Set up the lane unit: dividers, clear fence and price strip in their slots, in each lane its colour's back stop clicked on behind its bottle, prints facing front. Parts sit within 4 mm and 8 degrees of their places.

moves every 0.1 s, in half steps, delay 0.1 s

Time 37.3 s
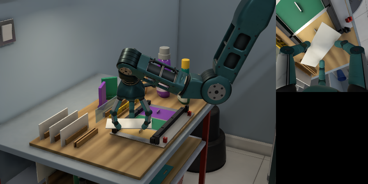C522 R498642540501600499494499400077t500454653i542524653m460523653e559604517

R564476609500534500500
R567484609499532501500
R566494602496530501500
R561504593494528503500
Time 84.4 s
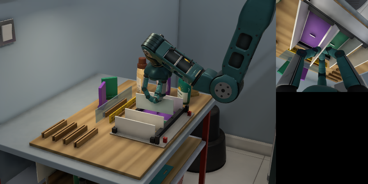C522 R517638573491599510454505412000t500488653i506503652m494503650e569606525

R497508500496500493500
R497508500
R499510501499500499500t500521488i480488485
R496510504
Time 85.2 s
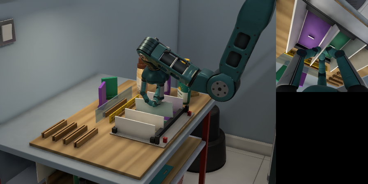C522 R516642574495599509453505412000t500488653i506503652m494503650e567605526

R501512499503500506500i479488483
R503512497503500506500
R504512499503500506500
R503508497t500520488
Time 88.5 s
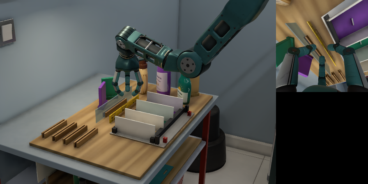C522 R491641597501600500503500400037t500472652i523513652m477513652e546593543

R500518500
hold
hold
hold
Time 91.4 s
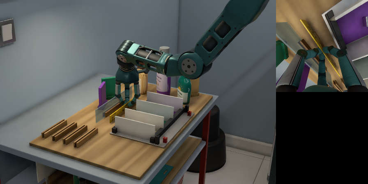C522 R491653597500600500503500400000t500493650i509505652m494503651e547593543

R501458499
R507446493501500501500
R516444485503500503500
R531438475504500507500
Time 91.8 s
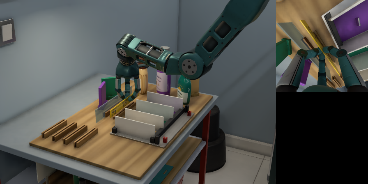C522 R492645596499600501503501400000t500493650i509505652m494503651e548594542

R546438464504500507500
R562446452503502506500
R573458441500504503500
R584472434
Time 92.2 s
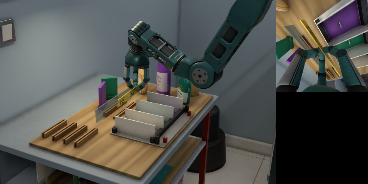C522 R501632589494600504502504400000t500493650i509505652m494503651e557600536

R591484431496502496500
R595498429493502493500
R594510431492502491500
R584526437493500490500
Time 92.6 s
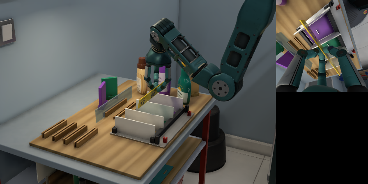C522 R521628574495600502501502400000t500493650i509505652m494503651e571606526

R573540447495496488500
R553552460496496490500
R535560473496496493500
R518552487497496494500
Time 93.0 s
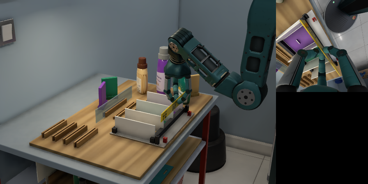C522 R537636562502600499502499400000t500493650i509505652m494503651e587608516

R504538496
R499520501
hold
R500500500
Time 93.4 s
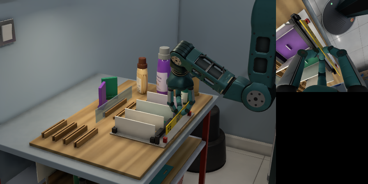C522 R539644560505600498504497400000t500493650i509505652m494503651e592608514

hold
hold
R499502496496502501500
R497506494490504501500
R497508497490502501500
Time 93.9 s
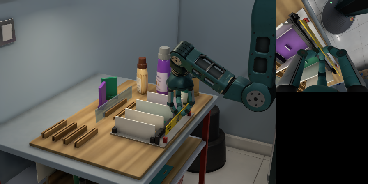C522 R539645559504600495503495400000t500493650i509505652m494503651e592608514

R499508499493500501500
R500508500
R501510501
R503510506
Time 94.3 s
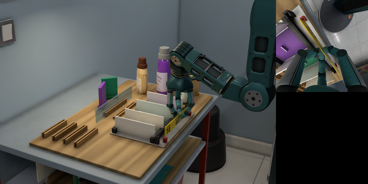C522 R539647559504600491502491400000t500493650i509505652m494503651e591608514

R505508509
R504506507503500500500
R501508501504500499500
R500510500
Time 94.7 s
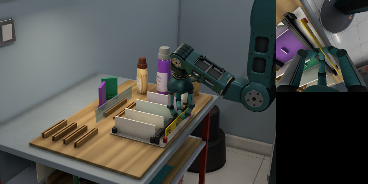C522 R539649560504600492502492400000t500493650i509505652m494503651e591608514

R500512500504500499500
R500512497506500497500
R500510497
R499506499501500499500
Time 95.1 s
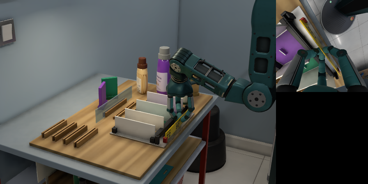C522 R539651560505600495502495400000t500493650i510505652m494503651e592608513

hold
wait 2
Rt500509495i484491490m514492490
Rt500500498i493496495m504497496
Rt500491501i503502499m493504500
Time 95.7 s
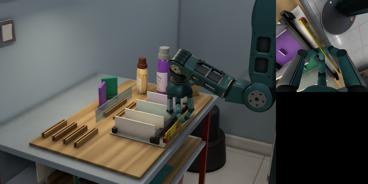C522 R539652560506600496502495400000t500493650i510506652m494503651e592608513

Rt500488502i507504501m489506502
Ri507504501m488507502
hold
Rm497502500
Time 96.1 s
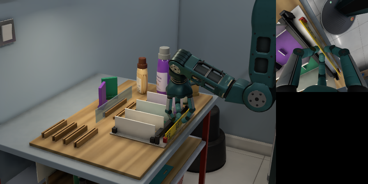C522 R539652560506600496502495400018t500482652i515509652m486508652e592608513

hold
Rm501499500
hold
Ri499500500
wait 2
R501480499t500494500i505503500m495503500
R499458501t500492500i507504500m493504500
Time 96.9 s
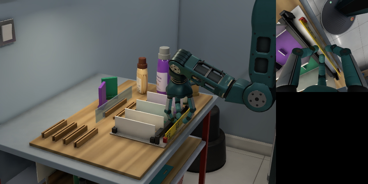C522 R539652560506600496502495400022t500480652i517510652m483510652e592608513

R489444515503504503500
R475440531506510503500
R450440552507510505500
R426446565507508507500
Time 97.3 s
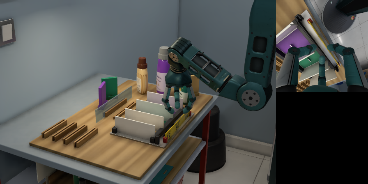C522 R537641563504600498499498400037t500473652i523513652m477513652e587608516

R412460572
R405472576503502503500
R403480578503500503500
R403486578503496503500
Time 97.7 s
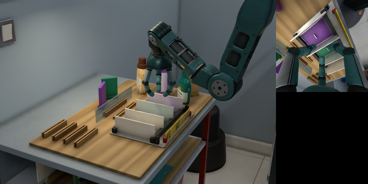C522 R518631579500600501495501400038t500473652i524514652m476514652e566605529

R405492574501494501500
R406498569500494500500
R414506565499492501500
R424514559499492501500
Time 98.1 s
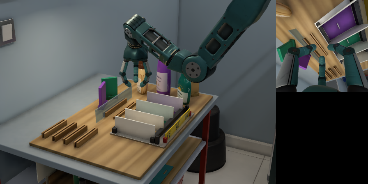C522 R497629595500600501498501400038t500473652i524514652m476514652e548594542

R443524541501494501500
R462532527501496501500
R481536512
R494534503
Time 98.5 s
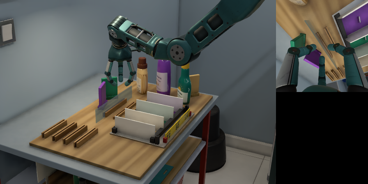C522 R484634605501600500503500400038t500473652i524514652m476514652e538584550

R499522499
R501510499
hold
hold
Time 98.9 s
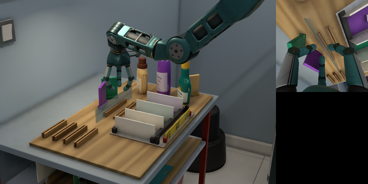C522 R483639605500600500503500400038t500473652i524514652m476514652e538584550

R499512499t500503500i498499500m502499500
R499524499t500505500i496498500m504498500
R499530499t500505500
R499530499t500505500i496498500m504498500
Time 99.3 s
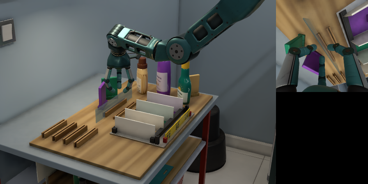C522 R483641605500600500503500400034t500475652i522513652m478513652e538584550

R499524499t500505500i496498500m504498500
R500516500t500505500i496498500m504498500
R500508500t500505500i496497500m504498500
Rt500505500i496497500m504498500
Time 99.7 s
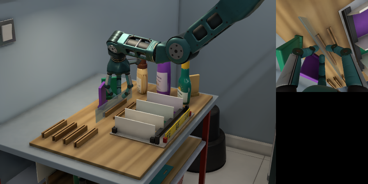C522 R483647605500600500503500400023t500481652i518510653m482510652e538583550

Rt500505500i496497500m504498500
Rt500505500i495497500m504497500
Rt500505500i495497500m504497500
Rt500505500i495497500m505497500
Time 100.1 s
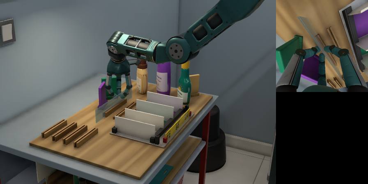C522 R483647605500600500503500400012t500487652i513508653m486508653e538583550

Rt500501500i499499500m505497500
Rt500499500m505497500
Rm505497500
Rt500504498i494496497m504497497
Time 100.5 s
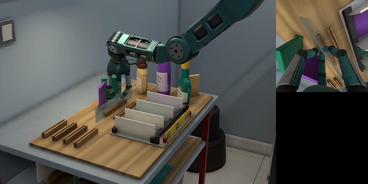C522 R483647605500600500503500400006t500489653i512507654m491505653e538583550

Rt500512494i485491491m513493491
Rt500518490i476486484m521488484
Rt500518489i474485481m523487482
hold
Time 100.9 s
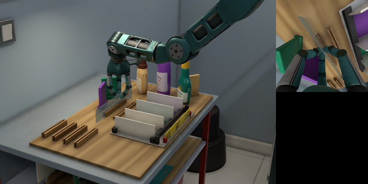C522 R483647605500600500503500400000t500493651i510506653m494503652e538583550

Ri475486482
Rm521488483
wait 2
R500476500
R501454499
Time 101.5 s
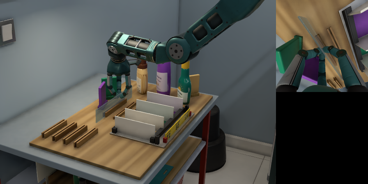C522 R483647605500600500503500400000t500493651i510506653m494503651e538583550

R510444493
R521444484
R540448469500500497500
R560452456500500494500
